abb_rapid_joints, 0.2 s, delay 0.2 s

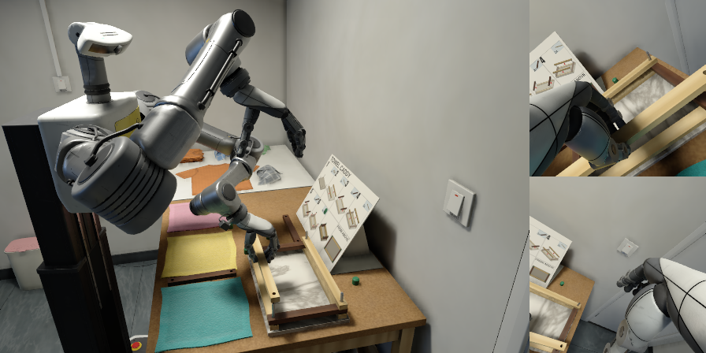R joints 73 78 -28 118 -96 101 -126, 499 -260 515, 0 0 -100, 100 0 0, 104, tips 9 -10 133, 25 112 135, 7 113 135, -11 113 131. L joints 66 14 -91 116 28 -104 120, 478 -107 127, 0 -1 -100, -99 -11 0, 20, tips 16 -32 134, 25 -69 135, 6 -68 135, -11 -67 131. Torso joints 785. Base. Camera 465 -1010 771, 3 92 -39, 100 -4 -2
T_ROB_R: MoveAbsJ [73.4,78.2,-27.9,118.0,-96.1,100.7,-126.2], vmax, fine, tool0;
T_ROB_R: g_MoveTo 103.7;
T_ROB_R: Set_thumb [8.8,-9.9,133.1];
T_ROB_R: Set_index [24.9,112.2,134.9];
T_ROB_R: Set_middle [6.5,112.7,135.3];
T_ROB_R: Set_ring [-11.4,113.1,131.4];
T_ROB_L: MoveAbsJ [65.9,14.5,-90.9,115.9,28.4,-104.5,120.0], vmax, fine, tool0;
T_ROB_L: g_MoveTo 20.0;
T_ROB_L: Set_thumb [15.6,-32.4,134.1];
T_ROB_L: Set_index [24.5,-69.0,135.2];
T_ROB_L: Set_middle [6.3,-68.3,135.1];
T_ROB_L: Set_ring [-11.3,-66.9,131.3];
Set_torso [784.9];
Set_base [0.0,0.0,0.0];

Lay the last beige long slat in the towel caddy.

T_ROB_L: MoveAbsJ [65.9,14.3,-92.0,115.3,27.9,-103.4,120.8], vmax, fine, tool0;
T_ROB_L: g_MoveTo 5.0;
T_ROB_L: Set_thumb [13.6,-44.9,130.6];
T_ROB_L: Set_index [24.0,-64.1,133.9];
T_ROB_L: Set_middle [6.3,-65.7,134.1];
T_ROB_L: Set_ring [-11.0,-63.8,130.2];
